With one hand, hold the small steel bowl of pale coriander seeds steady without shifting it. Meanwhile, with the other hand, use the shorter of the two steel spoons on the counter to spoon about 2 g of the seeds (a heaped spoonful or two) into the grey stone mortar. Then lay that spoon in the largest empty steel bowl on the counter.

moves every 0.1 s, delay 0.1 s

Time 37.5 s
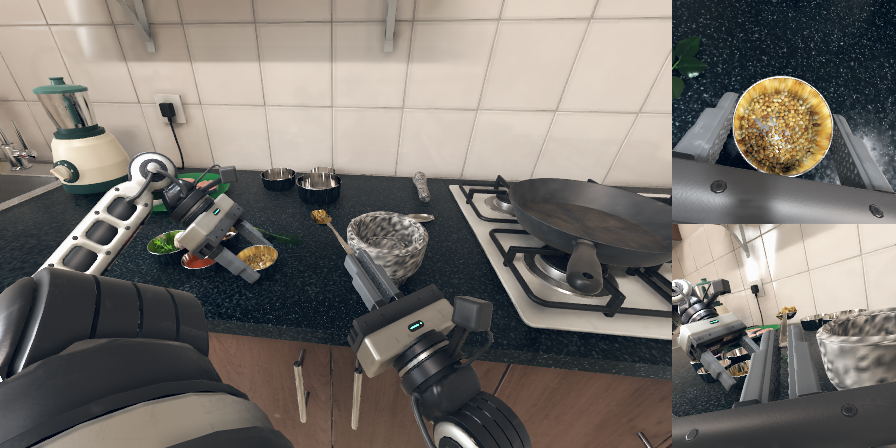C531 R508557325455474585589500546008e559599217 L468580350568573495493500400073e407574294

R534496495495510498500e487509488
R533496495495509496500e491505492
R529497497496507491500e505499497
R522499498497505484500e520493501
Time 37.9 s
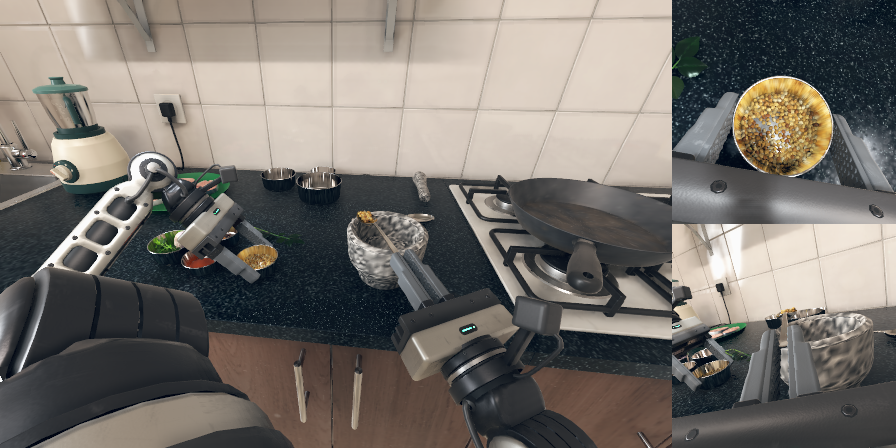C531 R522555323467481592594499533008e554603212 L468580350568573495493500400073e407574294

R514501500500502478500
R506502501502498475500
R503503501502496473500
R502502501502496472500
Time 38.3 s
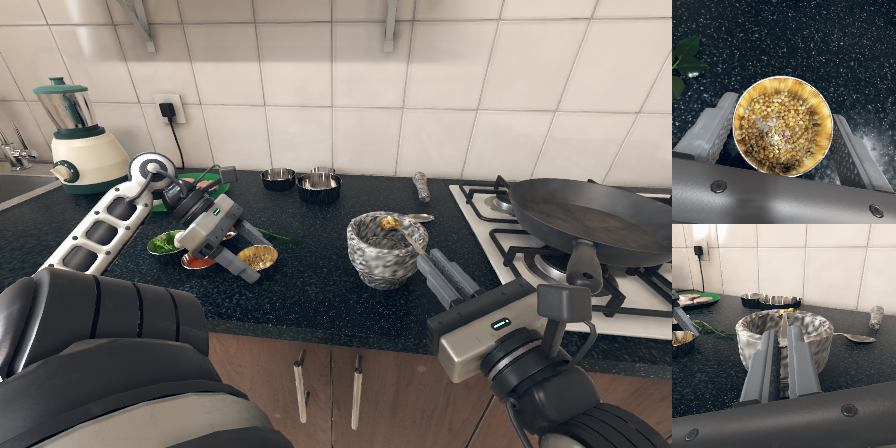C531 R529555323466492594591471530008e566598213 L468580350568573495493500400073e407574294

R502501501503495471500
R502500502504493470500
R503498502504492469500
R503497502504491469500
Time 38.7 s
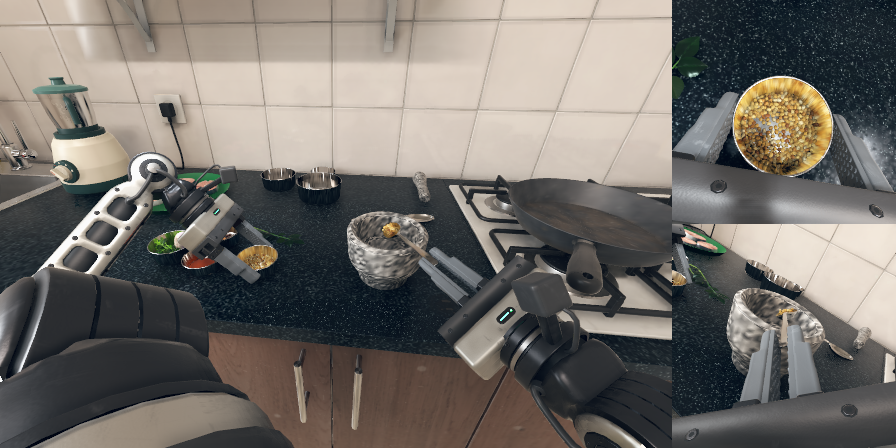C531 R530556324457506590563431535008e588579217 L468580350568573495493500400073e407575294

R502496502504491469500
R501496502504491469500
R500496501504491469500
R500496501504491469500e512442509
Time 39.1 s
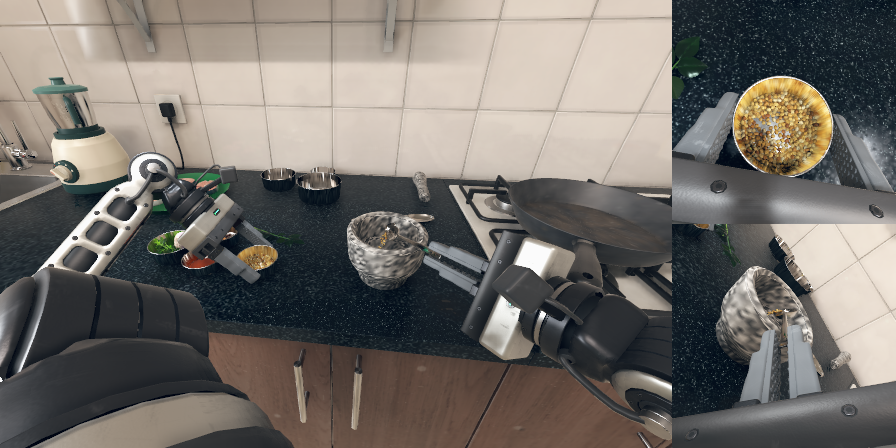C531 R531555324452520586526410535008e597561220 L468580350568573495493500400073e407575294

R499497502504491469500
R497497502503492471500
R497497501503494478500
R498498500502496485500
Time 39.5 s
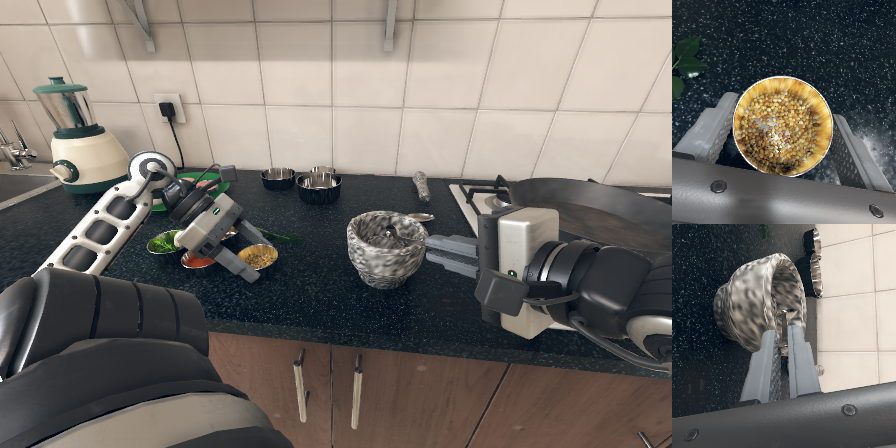C531 R530553325455538581475408530008e600535224 L468580350568573495493500400073e407574294

R499499500501497492500
R500499500
R501494498
R500487495499501501500
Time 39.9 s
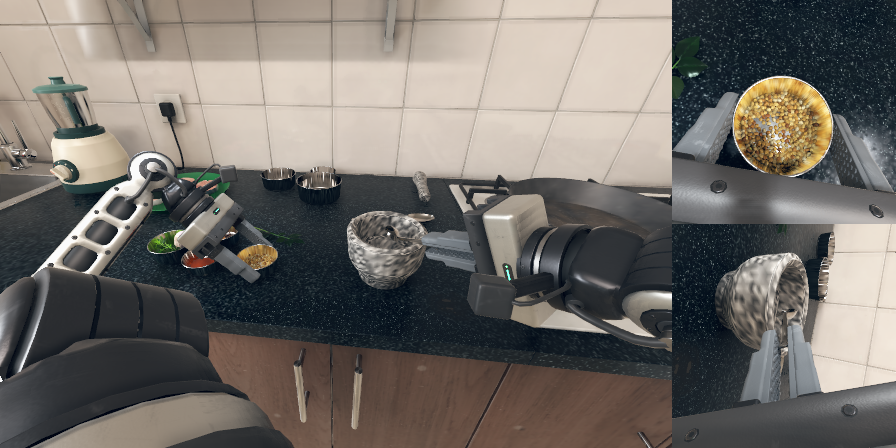C531 R530552325456542580465411528008e599532225 L468580350568573495493500400073e407574294

R495479494497502504500
R489475495493503508500
R480480498488505513500
R474487502485507517500
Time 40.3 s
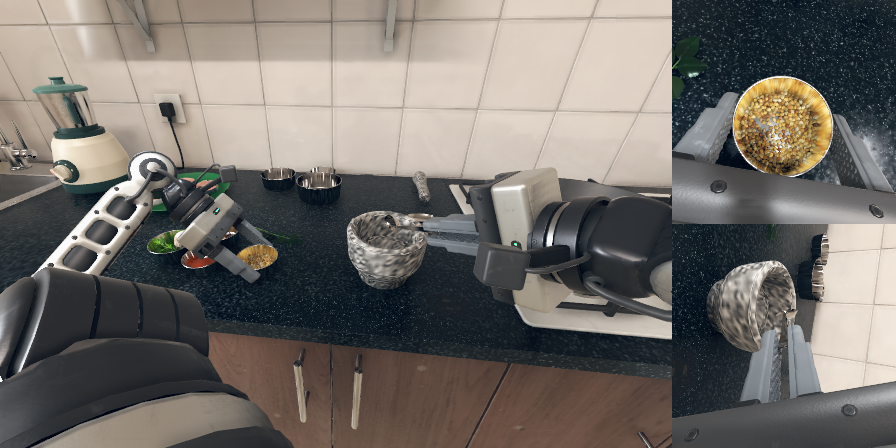C531 R528545323456543579471410533008e599528225 L468580350568573495493500400073e407574294

R471491505484508518500
R471492506484508519500
R472493505484508519500
R473494505483508519500e483494517
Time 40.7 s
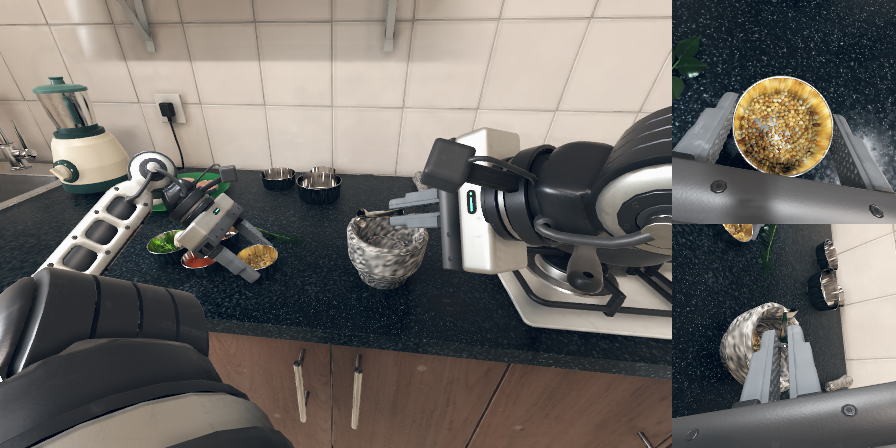C531 R516540324452549573499417555008e592525234 L468580350568573495493500400073e407574294

R474494506483508519500e482490516
R474495506484508518500e482495516
R475497506484508518500e483501515
R476500506484507519500e483505515
